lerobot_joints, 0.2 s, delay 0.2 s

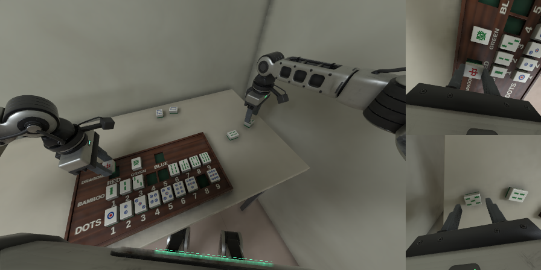R joints 85 24 -94 62 89 -83 -13, 563 -162 53, -1 0 -100, -79 62 1, 56. L joints 111 92 -124 136 -98 77 -18, 284 314 64, 4 -8 -100, -89 -45 0, 39. Torso joints 371. Base. Head 5 50. Camera 117 7 440, 64 5 -77, 9 -100 0
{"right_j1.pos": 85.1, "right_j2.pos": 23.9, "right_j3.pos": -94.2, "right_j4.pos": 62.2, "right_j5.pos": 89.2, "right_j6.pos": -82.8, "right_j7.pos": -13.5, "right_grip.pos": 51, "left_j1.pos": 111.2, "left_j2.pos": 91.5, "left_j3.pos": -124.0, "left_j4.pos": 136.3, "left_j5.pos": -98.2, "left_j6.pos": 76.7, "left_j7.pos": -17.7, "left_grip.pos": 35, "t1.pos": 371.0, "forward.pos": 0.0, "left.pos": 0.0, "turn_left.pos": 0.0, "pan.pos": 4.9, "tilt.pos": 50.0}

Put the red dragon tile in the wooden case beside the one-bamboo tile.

{"right_j1.pos": 84.4, "right_j2.pos": 23.8, "right_j3.pos": -94.3, "right_j4.pos": 61.8, "right_j5.pos": 88.7, "right_j6.pos": -82.1, "right_j7.pos": -13.8, "right_grip.pos": 51, "left_j1.pos": 110.2, "left_j2.pos": 91.0, "left_j3.pos": -124.7, "left_j4.pos": 135.9, "left_j5.pos": -99.3, "left_j6.pos": 75.3, "left_j7.pos": -17.3, "left_grip.pos": 27, "t1.pos": 371.0, "forward.pos": 0.0, "left.pos": 0.0, "turn_left.pos": 0.0, "pan.pos": 4.9, "tilt.pos": 49.9}
